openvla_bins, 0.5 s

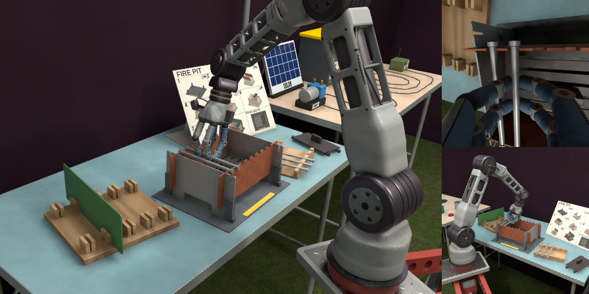R -41 20 1238, -25 96 14, 53 1 85, 4, tips 18 -9 146, 18 11 146, -18 11 147, -18 -9 147. Base. Camera 681, 6 -90 -42

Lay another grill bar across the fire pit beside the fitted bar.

128 128 128 128 128 128 18 128 120 130 128 140 133 128 141 133 128 114 133 128 128 128
